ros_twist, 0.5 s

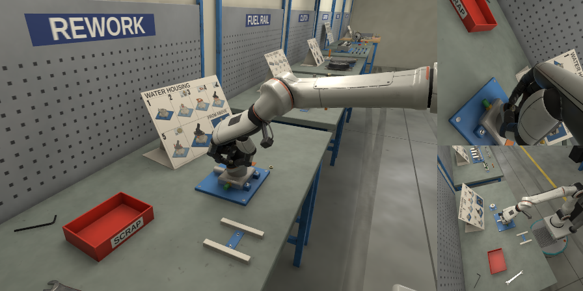R 672 -89 979, 6 -34 -94, 98 19 0, 4, tips 24 49 155, 25 88 158, 9 61 106, -14 57 94, -30 55 85. Base. Camera 349 587 1396, 44 -79 -43, -88 -48 0

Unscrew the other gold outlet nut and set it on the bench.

twist: {linear: {x: 0.044, y: -0.014, z: 0.001}, angular: {x: 0.00, y: 0.00, z: 0.00}}
gripper: {position: 0.000}
thumb: {thumb_x: 0.000, thumb_y: 0.000, thumb_z: 0.000}
index: {index_x: -0.001, index_y: 0.003, index_z: 0.002}
middle: {middle_x: 0.000, middle_y: 0.000, middle_z: 0.000}
ring: {ring_x: 0.000, ring_y: 0.000, ring_z: 0.000}
little: {little_x: 0.000, little_y: 0.000, little_z: 0.000}
cmd_vel: {linear: {x: -0.001, y: 0.000}, angular: {z: 0.000}}
